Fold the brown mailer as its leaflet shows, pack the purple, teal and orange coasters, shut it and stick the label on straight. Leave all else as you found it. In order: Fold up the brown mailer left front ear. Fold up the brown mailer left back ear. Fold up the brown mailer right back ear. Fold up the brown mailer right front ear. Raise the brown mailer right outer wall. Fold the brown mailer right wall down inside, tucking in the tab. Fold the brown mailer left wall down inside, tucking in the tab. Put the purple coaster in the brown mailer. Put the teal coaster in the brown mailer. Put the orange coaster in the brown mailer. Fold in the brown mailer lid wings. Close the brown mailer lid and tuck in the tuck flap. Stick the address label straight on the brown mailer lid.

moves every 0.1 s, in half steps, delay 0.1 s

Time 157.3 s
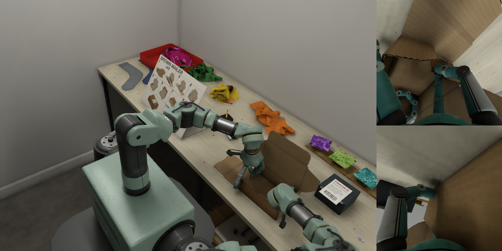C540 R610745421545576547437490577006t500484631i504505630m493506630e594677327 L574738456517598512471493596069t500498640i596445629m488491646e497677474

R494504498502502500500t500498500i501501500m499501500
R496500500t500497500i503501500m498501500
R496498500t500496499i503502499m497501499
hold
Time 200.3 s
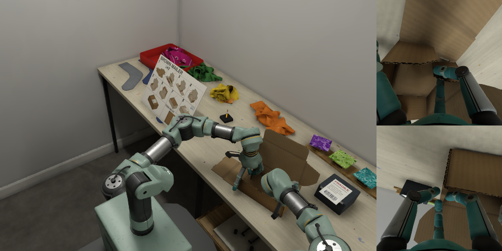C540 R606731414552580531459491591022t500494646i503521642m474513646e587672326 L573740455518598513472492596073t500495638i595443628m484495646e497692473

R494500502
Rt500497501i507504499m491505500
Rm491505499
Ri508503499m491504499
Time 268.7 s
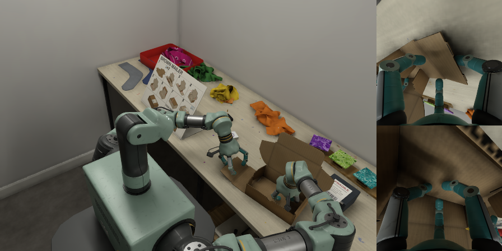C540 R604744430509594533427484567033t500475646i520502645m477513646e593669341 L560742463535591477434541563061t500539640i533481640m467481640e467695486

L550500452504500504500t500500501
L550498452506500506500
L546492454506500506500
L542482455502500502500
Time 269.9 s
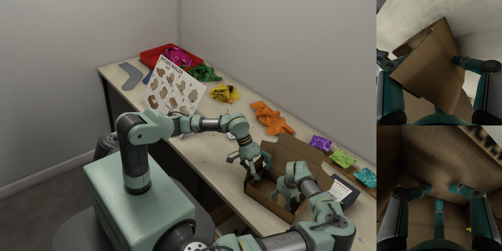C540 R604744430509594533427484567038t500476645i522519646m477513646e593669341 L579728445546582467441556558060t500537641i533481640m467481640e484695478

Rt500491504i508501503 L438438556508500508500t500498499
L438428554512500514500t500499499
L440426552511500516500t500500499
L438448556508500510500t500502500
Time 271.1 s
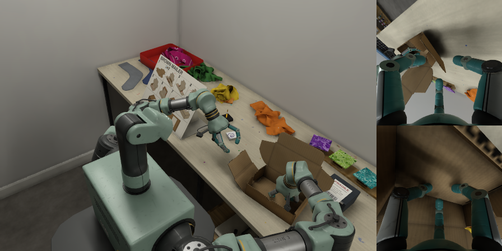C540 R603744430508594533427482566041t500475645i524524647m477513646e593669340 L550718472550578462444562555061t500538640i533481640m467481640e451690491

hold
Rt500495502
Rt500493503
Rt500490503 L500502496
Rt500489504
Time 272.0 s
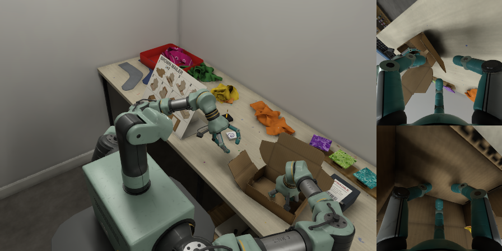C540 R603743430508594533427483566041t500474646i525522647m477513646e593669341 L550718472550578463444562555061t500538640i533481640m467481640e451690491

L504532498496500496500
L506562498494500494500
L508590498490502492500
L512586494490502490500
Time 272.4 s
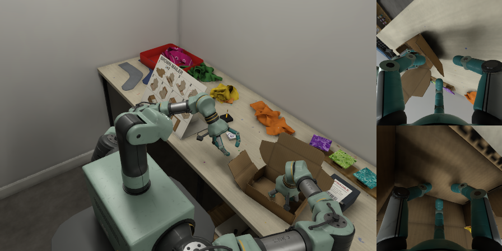C540 R603743430509594533427483566041t500474646i524522647m477513646e592669341 L551724472551576461446564554061t500538640i533481640m467481640e450693490

L533562471490502490500
L554532446494500492500
L570508428496500494500
L571500426
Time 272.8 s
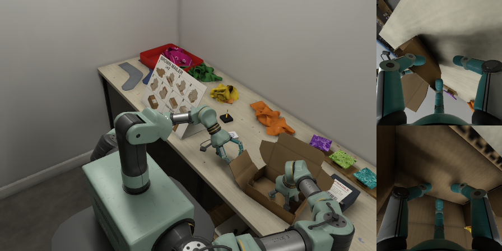C540 R603743430509594533427483567041t500474647i524522647m477513646e592669341 L557734466555571456450570551061t500538640i533481640m467481640e452702486

L566492434
L558488442
L552484450
L546482454502500504500
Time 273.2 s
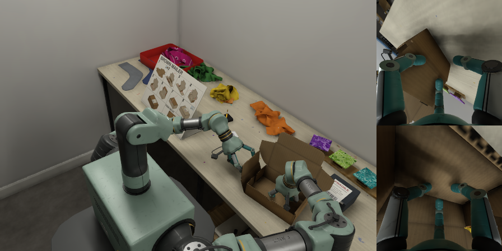C540 R603743430509594533427483567041t500474646i525522647m477513646e592669341 L568732456556570456451571551061t500538640i533481640m467481640e464704483

L544480455506498506500
L544478455508498508500
L544482453512498510500
L544488455514500514500i501496501
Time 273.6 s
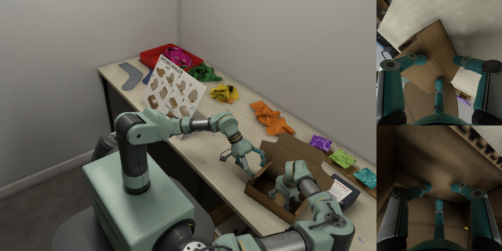C540 R603743430509594533427483567041t500474647i524522647m477513646e592669341 L575729449554573458449568552059t500538640i533484639m467481640e473702480

L535500463519500521500i502495502
L525510473525498527500i503494502
L515516482529498531500i503495502
L510516488529498531500i503496502
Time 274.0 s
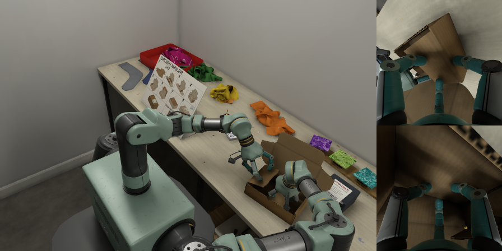C540 R603743430509594533427483566041t500474647i524522647m477513646e592669341 L581728443544584468440554560060t500539640i532481639m467481640e485694477

L506518490529498531500i503497502
L506520492529498531500
L506522490529498531500i503500501
L506526492529498531500
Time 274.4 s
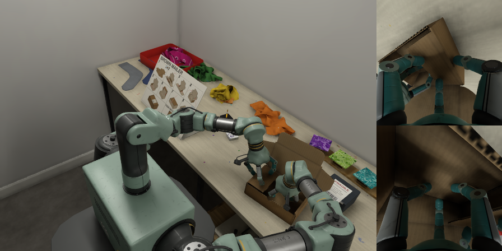C540 R603743430509594533427483566041t500474647i524522647m477513646e592669341 L582731442529594481433534566062t500539640i533478641m467481640e497684473

L504532492529498529500i502501501
L504538494527498527500i501501501
L502530496519500519500t500499500i501502501
Li500502500
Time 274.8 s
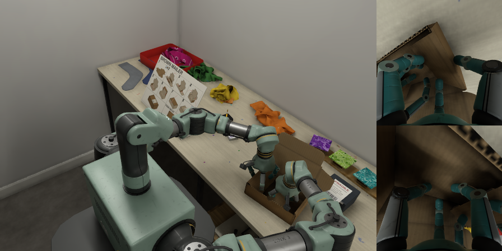C540 R603743430509594533427483566041t500474646i524522647m477513646e592669341 L583737442510600500428507569063t500539640i535478641m467481640e507677464

Lt500498500
Li500502500
Li499503500
Lt500499500i496504495m503502495
L498506502i495504494m504502494
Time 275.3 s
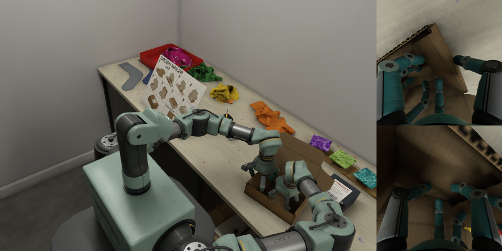C540 R603743430508594533427483566041t500474646i524522647m477513646e592669341 L583738442507600503428504569063t500539641i535479641m467481640e510677461

L500510506i495504494m504502494
L498512508i495504495m504502496
L496512508i495504497m504503498
L494512506i495504498m504503499
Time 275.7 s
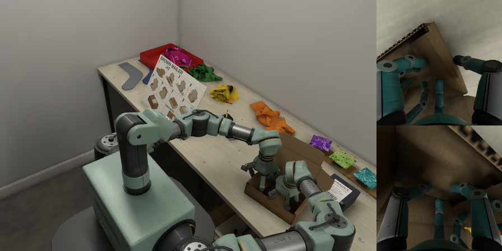C540 R603743430508594533427483566041t500474646i524522647m477513646e592669341 L583739443508600502428504569054t500539641i529482634m472484633e510677461

L494512506i495504499m505503500
L494512506m505502500
L492512504m505502500
L492512504i496504499m505503499
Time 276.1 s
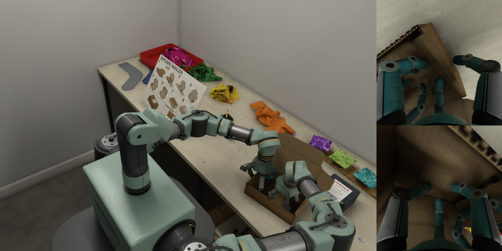C540 R603743430508594533427483566041t500474646i524522647m477513646e592669341 L583740444508600502428504569048t500538641i526484633m477486633e509678462

L492512504498500498500i496504500m504503500
L494510504i496503500m504503500
L492508504i496503500m504503500
L494506504498500498500i495503500m504503500
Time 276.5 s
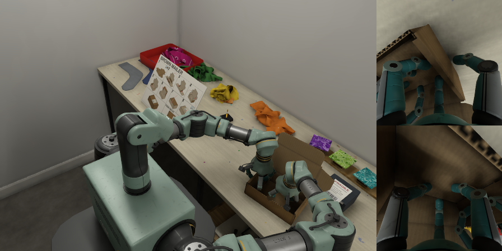C540 R603743430508594533427483566041t500474646i524522647m477513646e592669341 L582742445509600502428505569042t500538641i522487633m481488633e508680463

L492506504i495503499m504504499
L494506504498500498500i495503499m505504499
L492506504496500498500i495504499
L492508504496500496500t500501500m500502499
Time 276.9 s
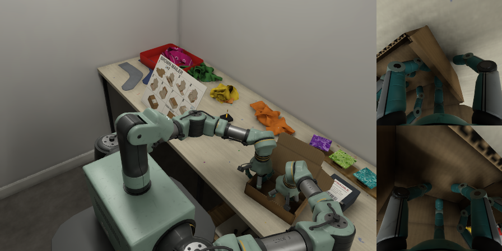C540 R603743430508594533427483566041t500474646i524522647m477513646e592669341 L581742445510600501428506569037t500538641i518488633m484489633e506680464

L490508506496500496500i496504500
L490510506496500496500i496505499
L490510508496498496500
L492512510494498496500i496506499m500502499
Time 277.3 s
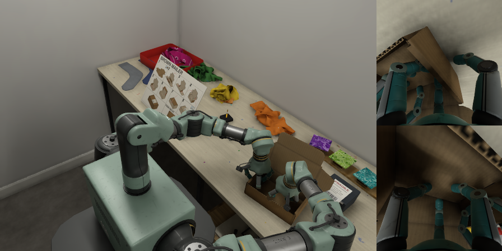C540 R603743430508594534427483566041t500474646i524522647m477513646e592669341 L581743445513599498429511569037t500539641i514488633m483488633e504682466

L492512510494498496500
L492512508494500494500
L492512506494500494500i496507499m499502500
hold
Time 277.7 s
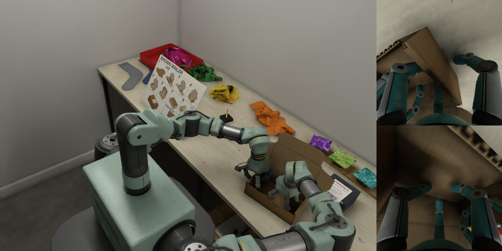C540 R603743430508594534427483566041t500474646i524523647m477513646e592669341 L581743445516598494429516569036t500539641i513487634m483488632e502684468

Li496508499m499502500
Li496509498
Li496509498
Li496509498m499502500
Li496509498
Li495510498
hold
L494508508i495510497
L494506508i495511497
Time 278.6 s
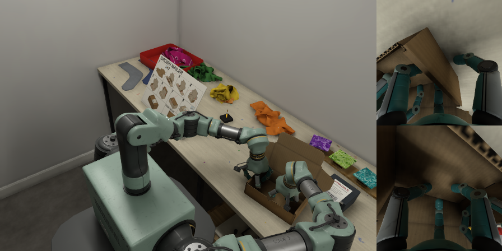C540 R603743430508594534427483566041t500474646i524523647m477513646e592669341 L581743445518598493429518568035t500539641i509487636m482488632e501685469

L494504508t500488494i492512491m506506496
Lt500479486i484517483m514510490
Lt500475482i478520473m521514482
Lt500485489i481518477m518512485
Lt500484490i481519480m517513487
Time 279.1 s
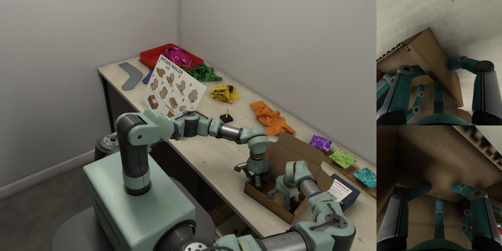C540 R603743430508594534427482566041t500475646i525524648m477513646e592669341 L581744445518598493429518569017t500526632i503490631m489490629e501685469

L494500508t500484491
Lt500484490i480520480m518514487
Lt500482489i479520478m519514484
hold
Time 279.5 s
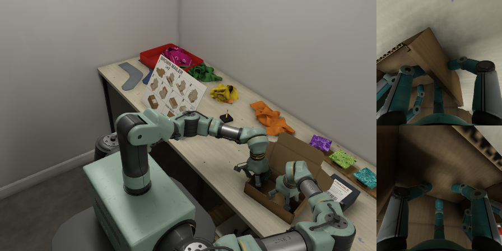C540 R603743430508594534427482566041t500475646i524524648m477513646e592669341 L581743445518598493430518569016t500525633i502491632m490491630e501685469

Lt500481488i479520476m520514482
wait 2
L498508502504498504500t500488493i485513487m513509490
L502510498506500506500t500498499i497503498m502502498
L504514494508500508500t500501501i501500500m499500500
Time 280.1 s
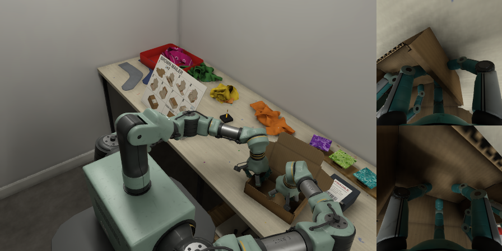C540 R603743430508594534427483566041t500475646i524523648m477513646e592669341 L581743445518598493430518569015t500525634i502491633m490491632e501685469

L506518494508500508500t500502504i502499500m498499500
L506518492t500503505i504498500m497498500
Lt500504507i508497500m492496500
L500506494t500508506i517494499m485493500
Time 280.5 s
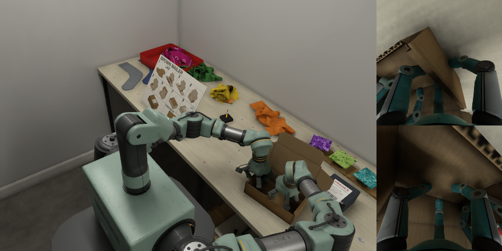C540 R603743431508594534427483566042t500474646i525523648m477513646e592669341 L581745445513599497429511569021t500529637i503490633m488490632e504684466

L498504496500500502500t500509504i524491498m487495500
Lt500508502i523492498m492497501
Lt500509501i519495498m497500501
Lt500508500i506502500
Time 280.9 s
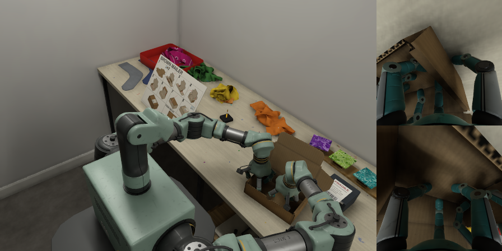C540 R603743431508594534427483566042t500474646i525523648m477513646e592669341 L582745444512599498429511570048t500537643i524482632m475484632e505684465

Lt500503498i497504501
Lt500496498i492506501m503504500
L494502502t500487492i493504501m504503500
L494500504t500488491m504503500
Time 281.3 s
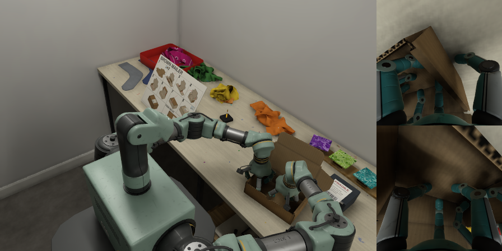C540 R603743431508594534427483566042t500474646i525523648m477513646e592669341 L582746444512599498429510569055t500542642i529483632m474484633e505684465

L492498506t500493493i496502501m504503500
L492496504i496503500m504503500
L492494504t500504502i496503500m505503500
L492496504i495503499m501501499
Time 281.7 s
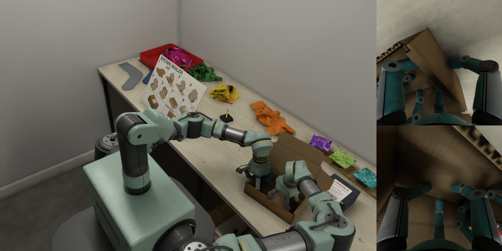C540 R603743431508594534427483566042t500474646i525523648m477513646e592669341 L581745445512599497429511569038t500530633i523486633m479487633e504684466

L492496506t500504502i495503500
L492496506
L492496508i495505499
L492496508i494506498
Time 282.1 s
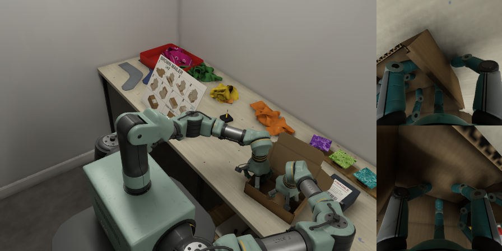C540 R603743431508594534427483566042t500474646i524523648m477513646e592669341 L580744445512599497429511570039t500534635i520486634m480486633e503683467

L492496508
L492496508i494507497
L492496508i494508497
hold
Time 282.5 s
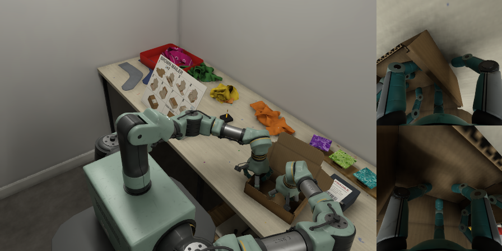C540 R603743430508594534427482566041t500475646i525523648m477513646e592669341 L580743446512599497429511570039t500534635i518485635m479485633e503683467

L494498506i494509497m500503499
hold
Li494509497
Li493510496
Li493510496
Li493510496
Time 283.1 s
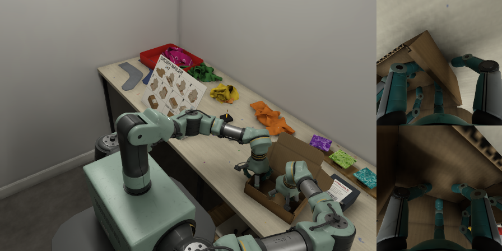C540 R603743430508594534427483566041t500475646i524523648m477513646e592669341 L579743446512599497429511570038t500534635i516485636m479486633e503682468

Li493510496
Li492510496
hold
Li492511496
Li492511495
Li492511495m500501500
Li492512495
Li492512495
Li492512495
Lt500494497i491512491m505504497
Lt500487493i483517482m514509491
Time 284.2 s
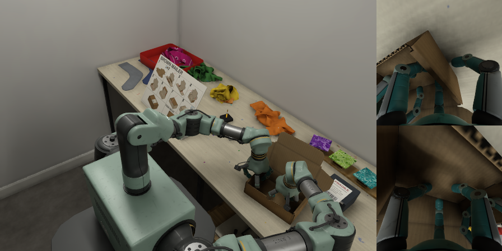C540 R603743430508594534427482566041t500475646i524523648m477513646e592669341 L579742445512599497429511570036t500534635i511486638m478487633e503682468

Lt500481489i476521473m521513484
L494504510502498500500t500485491i477521474m520513484
Lt500486493i482519481m516511489
hold
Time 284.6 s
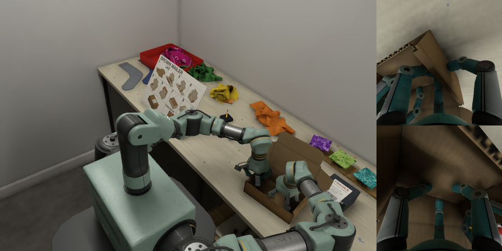C540 R603743431508594534427482566042t500475646i525524648m477513646e592669341 L580742446513599497429511570016t500524630i501491630m488491628e503682468

L498506504502498502500t500488495i484515484m514509491
L510510492504498504500t500494498i497508493m505504496
L516516487508498508500t500502501i515497500m492497501
L514524486510498510500t500505502i522493502m487493503
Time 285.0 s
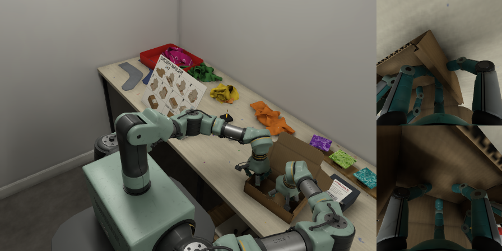C540 R603743431508594534427483566042t500475646i525524648m477513646e592669341 L580742446512599498429510570013t500524631i501493631m489493629e504681467

L508526490510500510500i524489504
L502520492508500508500t500502501i515493502
L498512496t500500501i508497501
Lt500501500i495504498m503502499
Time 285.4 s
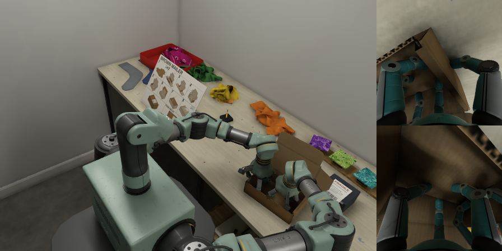C540 R603743431508594534427483566042t500474647i525523648m477513646e592669341 L581746445506600504428501569042t500531634i524485632m477486632e508681462

Lt500494498i487508495m510507496
L498504496t500487494i480512489m517511490
Lt500486494i482511489m516510490
Lt500490495i490506495m510506495
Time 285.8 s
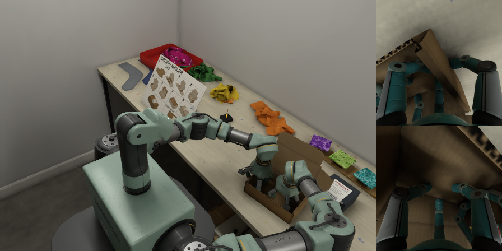C540 R603743431508594534427483566042t500474647i525523648m477513646e592669341 L581746445505600505428501569023t500529633i512492627m487492627e509681461

Li498503501m502503501
R496524492 Lt500486492i494506498m506505498
R496528492 L498502498t500482490i491508494m509507494
R496530492 L496504498t500482489i490508493m510508493
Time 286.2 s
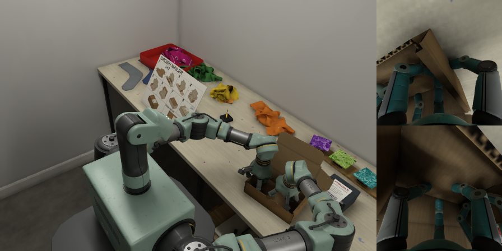C540 R603743431509594534427483566042t500474647i525523648m477513646e592669341 L581746445505600505428501569016t500528633i507493625m492493626e509681461

L496504500
L496502498498500500500
L496502500496500496500
L496500500490500490500
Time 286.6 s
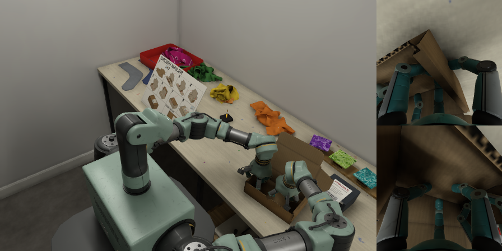C540 R603743431509594534427483566042t500474646i525523647m477513646e592669341 L581746445506600504428501569014t500526633i506494626m492494626e508681462

L496498500485502483500
L496496500479502479500
L496494500477502475500
L496492502477500475500t500486491i491508491m510507491
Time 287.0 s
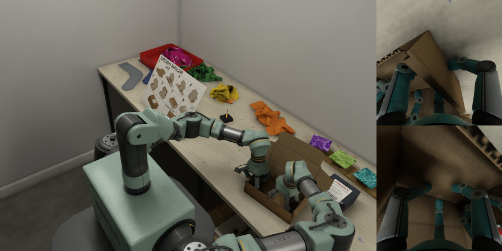C540 R603743431509594534427483566042t500474646i525523647m477513646e592669341 L580746446516599494430515569012t500524631i506494627m493494627e503685467

L494490502477500475500
Rt500499500 L496490502477500477500
L496490502481500479500
Rt500500499 L496490502485500483500i490506491
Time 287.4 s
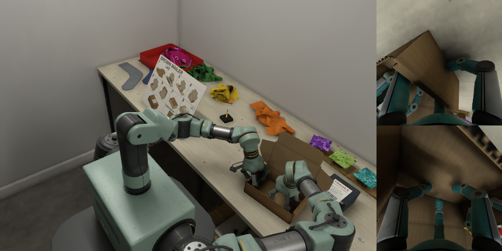C540 R603744430508594534427483566042t500475646i525524647m477513646e592669341 L580745446529594481433535566009t500523631i506496627m493496627e493692473

Rt500498500 L494490502488500486500t500488493
Rt500497501
Rt500494503 Lm510506490
L496492500498500498500t500483492i486510488m515509488
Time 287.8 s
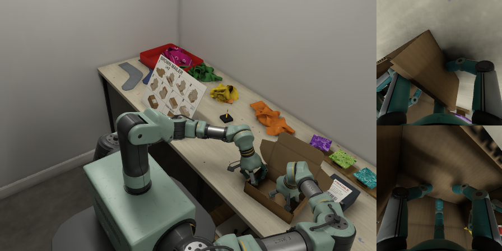C540 R603744430507594534427482566041t500476645i524525646m477513646e593670340 L580745446536590475436543564009t500522630i506495628m493495628e488696475

Lt500482491i484510487m516510487
Rt500495503
Rt500493504
Rt500491505 Lt500482489i484511483m516510483
